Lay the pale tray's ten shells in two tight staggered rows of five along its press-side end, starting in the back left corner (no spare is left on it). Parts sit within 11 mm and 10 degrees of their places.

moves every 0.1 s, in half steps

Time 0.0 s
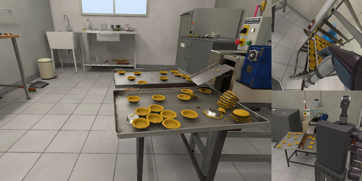C521 R423535273500600500593500463081t513490603i518589604m503590605r489590602l476588586e338512277

R502500500
B500501500
B499504500
B497509500
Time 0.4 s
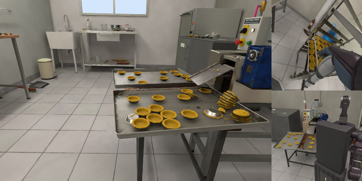C521 R424535274500600500593500463081t513490603i518589604m503590605r489590602l476588586e338512277

R501500504 B496514500
B495518500
B494522501
B492526501
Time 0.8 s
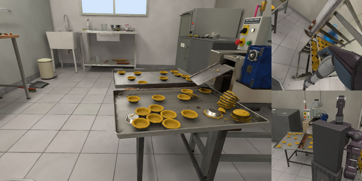C521 R425535283500600500593500463081t513490603i518589604m503590605r489590602l476588586e339512285

B491530500
B490534500
B489538501
B487542501
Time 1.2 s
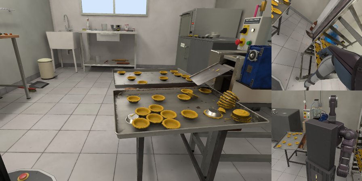C521 R426535298500600500593500463081t513490603i518589604m503590605r489590602l476588586e340512300

B486546500
B485549500
B485552501
B484555501
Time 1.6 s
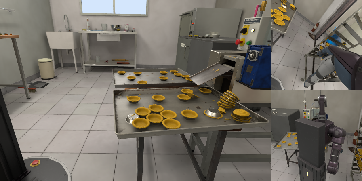C521 R428535321500600500593500463081t513490603i518589604m503590605r489590602l476588586e342512321

B483558501
B482560501
B482563501
B481565501
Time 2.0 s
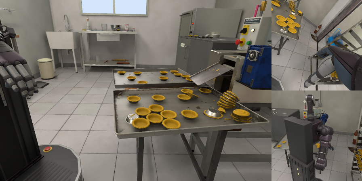C521 R431535348500600500593500464081t513490603i518589604m503590605r489590602l476588586e345512348

B480568501
B480569501
B479571501
B479571501
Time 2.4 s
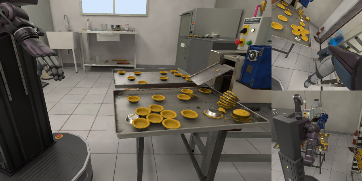C521 R434535379500600500593500464081t513490603i518589604m503590605r489590602l476588586e347512378

B479572501
B478573501
B478574501
B478574501
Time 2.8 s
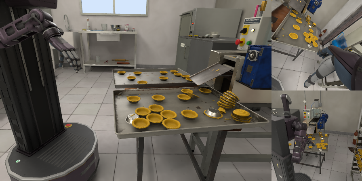C521 R436535412500600500593500464081t513490603i518589604m503590605r489590602l476588586e350512411

B478573501
B478573501
B479572501
B479573501
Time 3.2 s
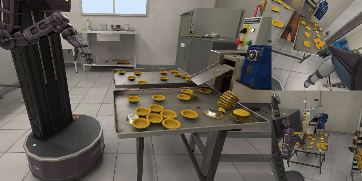C521 R439535445500600500594500465081t513490603i518589604m503590605r489590602l476588586e353512443

B480570501
B480569501
B480567501
B480565501
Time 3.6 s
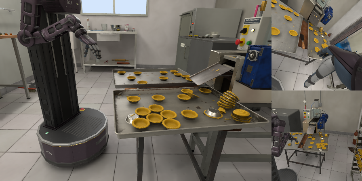C521 R441535475500600500594500465081t513490603i518589604m503590605r489590602l476588586e355512474

B481563501
B482561501
B483559501
B484555501
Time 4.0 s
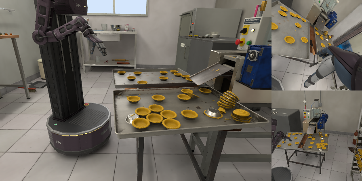C521 R444535502500600500594500465081t513490603i518589604m503590605r489590602l476588586e358512501

B485552501
B485549501
B486546501
B488543500
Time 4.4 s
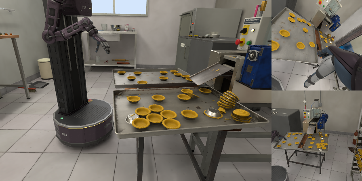C521 R445535524500600500594500465081t513490603i518589604m503590605r489590602l476588586e359512523

B489538500
B490534501
B491530501
B493526500
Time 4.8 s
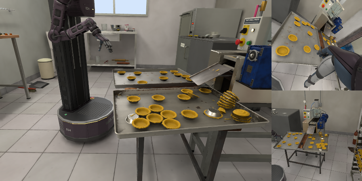C521 R446535539500600500594500466081t513490603i518589604m503590605r489590602l476588586e360512539

B494522500
B495518500
B496513500
B497509500
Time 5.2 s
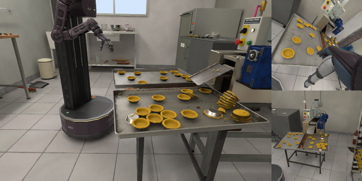C521 R447535546500600500594500465081t513490603i518589604m503590605r489590602l476588586e361512547

hold
B499507500
B498518501
B496533501
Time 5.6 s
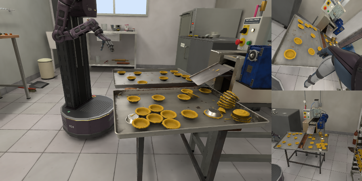C521 R448535550500600501594500466081t513490603i518589604m503590605r489590602l476588586e362512551

B495543501
B495544500
B496534500
B498517500
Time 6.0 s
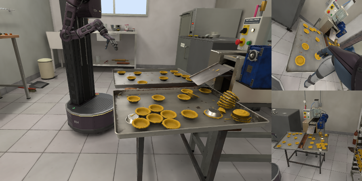C521 R452535569500600500594500466081t513490603i518589604m503590605r489590602l476588586e366512568

B502511500
B505519501
B508534501
B510543501
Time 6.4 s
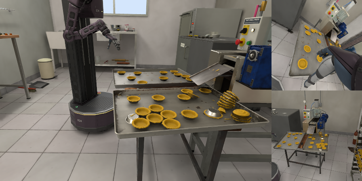C521 R457535576500600501594500466081t513490603i518589604m503590605r489590602l476588586e371512575

B510542501
B507531501
B503515500
B505510500
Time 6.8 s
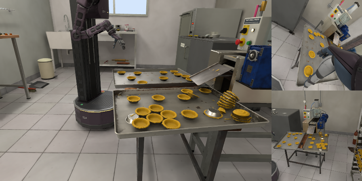C521 R465535586500600500594500466081t513490603i518589604m503590605r489590602l476588586e378512587

B513519500
B520532500
B524539501
B522536501
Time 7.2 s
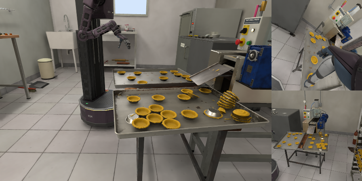C521 R477535596500600500594500466081t513490603i518589604m503590605r489590602l476588586e389513595

B515524501
B507511500
B509508500
B520516500
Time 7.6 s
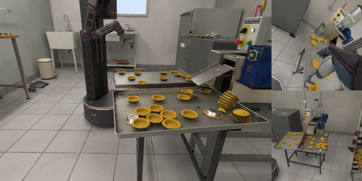C521 R482535599501600500594499466081t513490603i518589604m503590605r489590602l476588586e396512600

B531526501
B535529501
B531526501
B519516500
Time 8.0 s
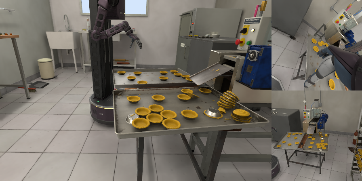C521 R501535606500600500594500467081t513490603i518589604m503590605r489590602l476588586e413513606

B508507500
B509505500
B519510500
B532518500
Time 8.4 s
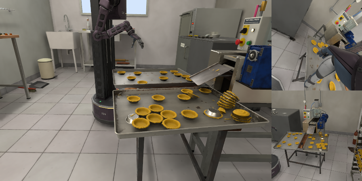C521 R505535607501600500594499466081t513490603i518589604m503590605r489590602l476588586e419512608

B542525501
B550530501
B554532501
B555532501
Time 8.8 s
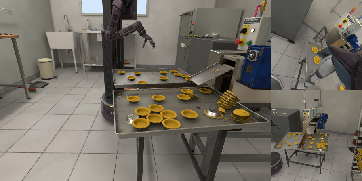C521 R531535612500600500594500467081t513490603i518589604m503590605r489590602l476588586e442513612

B554531501
B550529501
B544526501
B535521501
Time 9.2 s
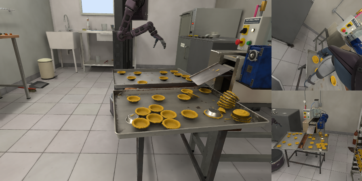C521 R555535617500600500594500467081t513490603i518589604m503590605r489590602l476588586e467512617

B525514500
B514507500
hold
hold
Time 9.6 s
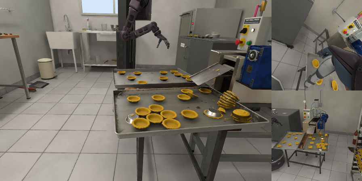C521 R561535618500600500594500467081t513490603i518589604m503590605r489590602l476588586e475512618

hold
hold
hold
hold
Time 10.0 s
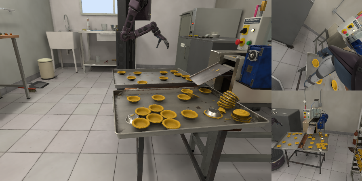C521 R560535618500600500594500467081t513490603i518589604m503590605r489590602l476588586e474512618

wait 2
Rm500499500
Ri498500500m500487500r500493501l500499501
Ri497500500m500460488r500468497l501483506
Ri496500500m501453471r501447476l505456499
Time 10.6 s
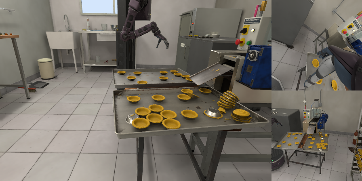C521 R560535618500600500594500467079t513490603i516589604m503574604r489580603l476584588e475512618

Ri497500500m502463460r502453458l506447476
Ri498500500m502483468r502475461l504463460
Rr500495476
Rr500499493l500500484
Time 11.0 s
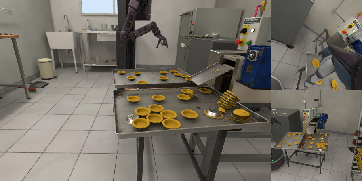C521 R560535618500600500594500467061t513489603i513589604m505537564r491534561l482532556e475512618

Rm500500498r500500495l501501495
R505504495t500503501i500497501m500500499
R514512485500498500500t500514503i500487503m500500498r501500497l501500498
R526526469500496502500t500505501i500496501m500500499l500500499
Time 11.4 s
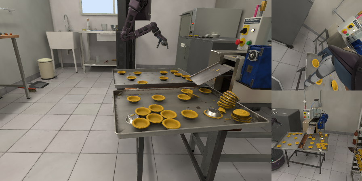C521 R561536616500600500595500468055t513493604i513585605m505537562r492534556l482533550e475513616

R540540452500496500500t500518503i500483503m500500498r500500498l500500498
R549550438500494500500t500496499i500505499m500500501r500500499l499500500
R554554428500494500500t500495499l500500501
R556556425498494500500r500500501l500500501
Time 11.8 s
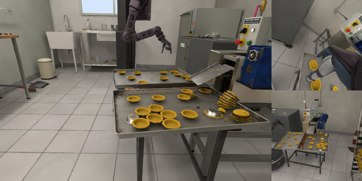C521 R570545604500600500596501471048t513498606i513581606m505537562r492533555l482533550e482515606

R558558425498496500500
R555556431500496500500
R550550436500494500500
R541540448
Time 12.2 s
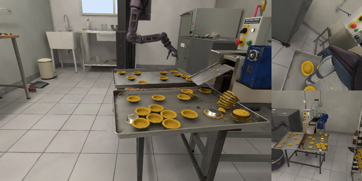C521 R581557590499600500597501475054t513494605i513585605m505537562r492533556l482533550e492515595

R529528464499496498500
R517516479
hold
R502500499500500500500
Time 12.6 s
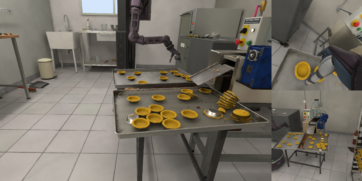C521 R586561584500600500597500477054t513494605i513585605m505537562r492533556l482533550e496515592

R500500502
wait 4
R499500504
hold
hold
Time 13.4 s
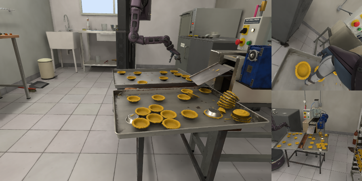C521 R585561584500600500597500477054t513494604i513585605m505537562r492533556l482533550e496515592

hold
R502504500
R502516500e501516496
R501534502e501534496
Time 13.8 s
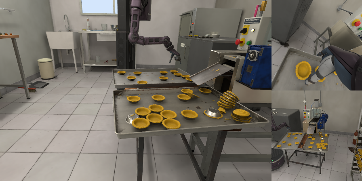C521 R586563584500600500597500477054t513494604i513585605m505537562r492533556l482533550e496515592

R500548502e500546498
R500554500e500546502
R500550500e500544502
R500540502e500544500
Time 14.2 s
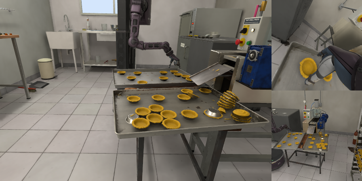C521 R585574584500600500597500477054t513494604i513585605m505537562r492533556l482533550e496525592

R501524502e499538496
Re499520496
hold
hold
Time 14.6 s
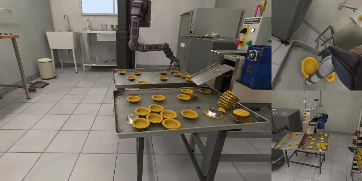C521 R586576584500600500597500477054t513494604i513585605m505537562r492533556l482533550e496530591

hold
hold
R500518498
R499534496
R499536498
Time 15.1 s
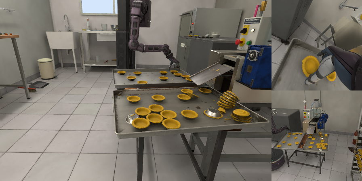C521 R586579584500600500597500477054t513494604i513585605m505537562r492533556l482533550e496530591

R500524500
R500512502
hold
hold
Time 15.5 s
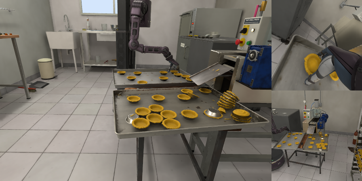C521 R585582584500600500597500477054t513494604i513585605m505537562r492533556l482533550e496530592

hold
R502502500t500512500i500489500
hold
Rt500511500i500490500
Rt500499500i500501500r500500499
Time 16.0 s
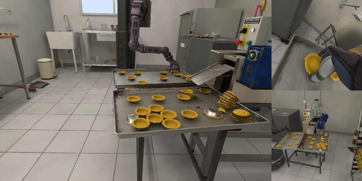C521 R586583584500600500597500477042t513502605i513577605m505537562r492533556l482533550e496530592

Rt500503501i500496502m500500497r500500498l500500498
R500498502t500503501r500500497l501500498
R500494502t500508500i500492500
R500486502m500500497r500500497l501500498
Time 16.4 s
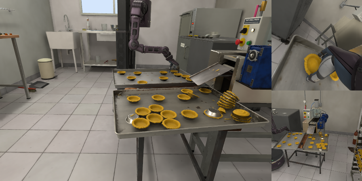C521 R585582584500600500597500477042t513502605i513576606m505537560r492533553l483533548e496530592

R500474500l500500498
R501464502m500500497r500500498l500500498
R504462507500506500500m500500497r500500498l500500498
R509468516500514500500
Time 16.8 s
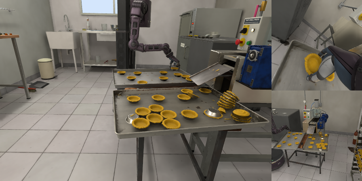C521 R586575585500600500597500474041t513503605i513576605m505537556r492533550l482533546e496530592

R514478530500524500500
R519490541500528500500e524514555
R522500546500530500500m500501499r500501499l500501499e528510549
R521508542500530500500e528506537
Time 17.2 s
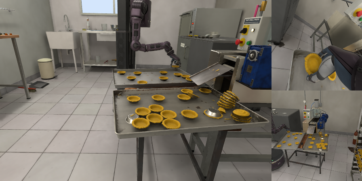C521 R590574593500600500590500456041t513503605i513576605m505537555r492534549l482534545e500532601

R515512534500526500500e524504530
R511514523498520500500e518502521
R506510512r499501499l500501499
R503504505500504500500
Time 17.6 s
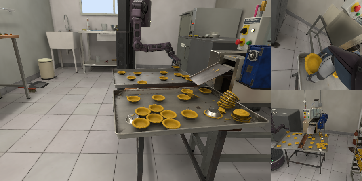C521 R591576596500600500584500445042t513503605i513576605m505538554r492534549l482535544e504533606

R500500502
hold
hold
hold
R500516502e501500488
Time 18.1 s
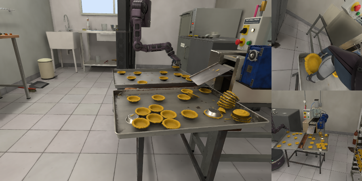C521 R591576596500600500583500445042t513503605i513576605m505538554r491535548l482535544e504533606

R500530502e502498476
R500530502e502496474
R500522500e503496480
R500514500e504498484
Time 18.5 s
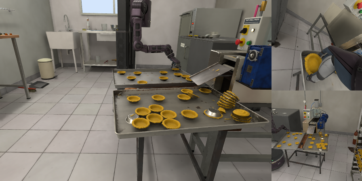C521 R591582596500600500583500445042t513503605i513576605m505538554r491535548l482535544e504532602

R500508502e503498486
R501504502e502498490
hold
hold
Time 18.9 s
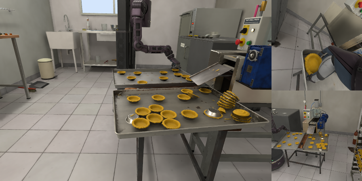C521 R591583597500600500583500445042t513503605i513576605m505538554r491535548l482535544e504532600

hold
R500500500t500503500i500497500
Rt501500500i500499500
Rt500498500i500502500
Rt500496500i500504500
R500494502t500496500i500505500
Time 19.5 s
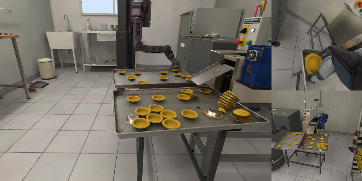C521 R591583596500600500583500445045t513500604i513578605m505538554r491535548l482535544e504532600

R500488502t500497500
R500476502m500499504r500499502l500499503
R500466498t500499500m500499506r500499505
R499462485500492500500m500499506l500498504
